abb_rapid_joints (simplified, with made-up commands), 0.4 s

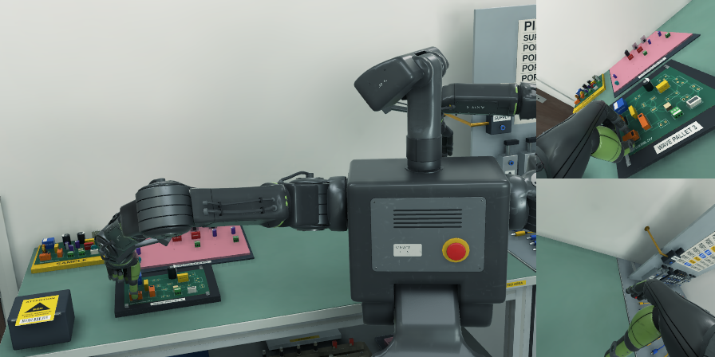R joints 113 22 -89 107 -103 99 -83, 458 -38 1054, 0 0 -100, 97 -26 0, 96, tips 15 -12 123, 21 106 124, 4 106 125, -13 107 122, -28 104 102. L joints 71 138 -102 103 128 -26 -40, 136 655 856, 7 2 -100, -93 -36 -7, 1, tips 15 -36 124, 16 -59 126, 7 -44 69, -10 -41 61, -21 -40 55. Torso joints 349. Base. Camera -1204 83 1559, 94 17 -30, 15 -99 -7
T_ROB_R: MoveAbsJ [113.1,21.8,-88.5,107.4,-103.2,99.3,-82.6], v10, fine, tool0;
T_ROB_R: g_MoveTo 96.0;
T_ROB_R: Set_thumb [15.0,-12.0,123.1];
T_ROB_R: Set_index [21.1,105.6,124.2];
T_ROB_R: Set_middle [3.9,106.3,125.3];
T_ROB_R: Set_ring [-12.5,106.7,121.6];
T_ROB_R: Set_little [-28.2,104.4,102.2];
T_ROB_L: MoveAbsJ [70.8,137.8,-102.2,102.7,128.2,-25.9,-39.7], v10, fine, tool0;
T_ROB_L: g_MoveTo 1.1;
T_ROB_L: Set_thumb [15.2,-35.6,124.4];
T_ROB_L: Set_index [15.9,-59.2,126.2];
T_ROB_L: Set_middle [6.7,-44.1,69.0];
T_ROB_L: Set_ring [-9.8,-41.1,60.8];
T_ROB_L: Set_little [-21.4,-40.4,55.2];
Set_torso [348.8];
Set_base [0.0,0.0,0.0];

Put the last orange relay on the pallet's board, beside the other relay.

T_ROB_L: MoveAbsJ [70.9,137.8,-102.5,102.7,128.1,-25.6,-39.8], v10, fine, tool0;
T_ROB_L: g_MoveTo 0.0;
T_ROB_L: Set_thumb [15.8,-41.9,122.7];
T_ROB_L: Set_index [16.6,-52.3,123.7];
T_ROB_L: Set_middle [6.7,-44.0,69.5];
T_ROB_L: Set_ring [-9.9,-41.2,60.5];
T_ROB_L: Set_little [-21.1,-40.1,55.8];
Set_base [0.0,0.1,0.0];
